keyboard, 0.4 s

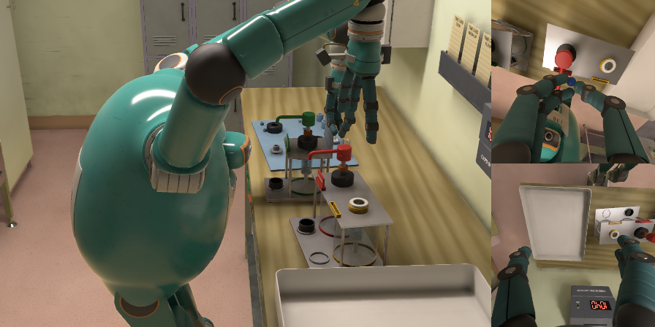R 201 419 1059, 0 100 0, -13 0 99, 126, tips 0 -75 146, 12 74 147, -12 74 147. L 219 570 1375, 0 100 0, 36 0 -93, 2, tips 0 10 146, 12 -15 147, -12 -5 145. Base. Camera 868, 0 43 90, 100 0 0

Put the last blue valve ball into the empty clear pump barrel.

L> d24 f67 s77 x2
